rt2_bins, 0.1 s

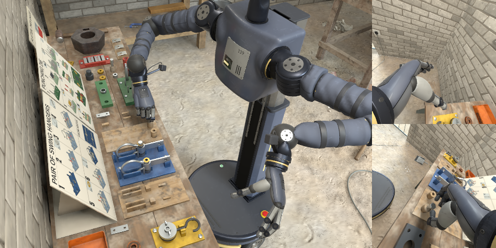R 399 -157 55, 0 0 -100, 22 98 0, 16, tips 17 25 107, 17 68 107, 6 44 74, -10 40 66, -21 39 60. L 448 483 247, 78 -13 -61, -4 -99 15, 96, tips 15 12 123, 21 -106 124, 4 -106 125, -13 -107 122, -28 -104 102. Base. Camera 864 797 1025, -41 -60 -69, -84 54 3

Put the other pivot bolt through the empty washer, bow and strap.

0 128 128 127 129 128 128 212 128 128 128 128 128 128 128 128 128 128 128 128 128 128 128 128 128 128 128 128 128 0 128 128 128 128 128 128 128 128 128 128 128 128 128 128 128 128 128 128
